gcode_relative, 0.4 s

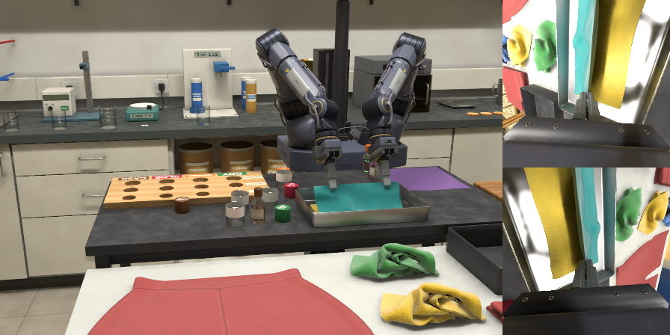R 625 -220 82, 48 0 -88, 88 -1 48, 2. L 626 -60 83, 48 -1 -88, -88 1 -48, 2. Base. Camera 2007 -649 550, -95 14 -28, 14 99 -1

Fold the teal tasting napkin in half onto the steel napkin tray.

T1 G91 G1 X-20.4 Y0.3 Z-21.5 A-0.4 B-2.9 C0.1 S0.0
T2 G91 G1 X-20.8 Y0.3 Z-20.8 A-0.2 B-2.5 C0.0 S0.0
